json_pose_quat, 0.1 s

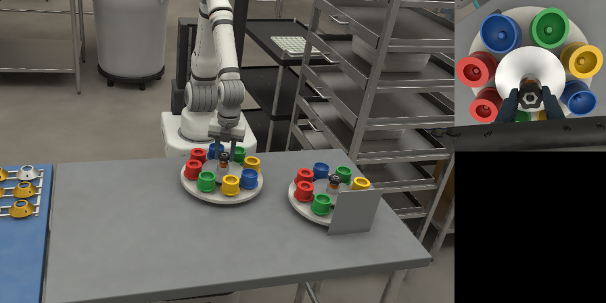R 395 20 105, 0 0 -100, 35 94 0, 36. Base. Camera 1642 -316 912, -82 23 -52, 21 97 10
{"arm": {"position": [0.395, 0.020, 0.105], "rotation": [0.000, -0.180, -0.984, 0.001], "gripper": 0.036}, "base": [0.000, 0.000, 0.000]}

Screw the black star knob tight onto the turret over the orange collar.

{"arm": {"position": [0.395, 0.021, 0.105], "rotation": [0.001, -0.429, -0.903, -0.001], "gripper": 0.027}}
